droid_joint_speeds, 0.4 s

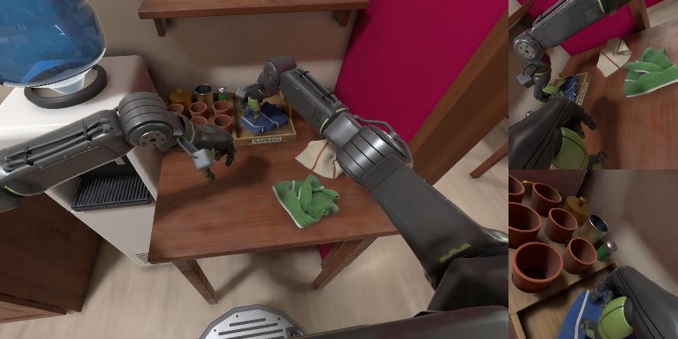R joints 67 8 -49 42 51 -58 -7, 697 -82 35, 0 -1 -100, 87 49 -1, 15, tips 15 26 124, 15 68 125, 6 44 74, -10 40 66, -22 40 60. L joints 71 35 -74 114 62 -68 27, 445 20 105, -1 0 -100, -64 77 1, 22, tips 15 -21 124, 15 -73 125, 6 -43 74, -10 -40 66, -21 -39 60. Torso joints 374. Base. Head -8 52. Camera 98 -10 536, 61 -9 -79, -14 -99 0

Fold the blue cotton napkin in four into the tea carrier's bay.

[-0.02, -0.02, 0.00, -0.04, 0.00, 0.04, -0.02, 0.84, 0.000, 0.000, 0.000, 0.000, 0.000, 0.000, 0.000, 0.000, 0.000, 0.000, 0.000, 0.000, 0.000, 0.000, 0.000, 0.00, 0.00, 0.00, 0.00, 0.00, 0.00, 0.00, 0.77, 0.000, 0.000, 0.000, 0.000, 0.000, 0.000, 0.000, 0.000, 0.000, 0.000, 0.000, 0.000, 0.000, 0.000, 0.000, 0.000, 0.000, 0.000, 0.000, 0.00, 0.00]
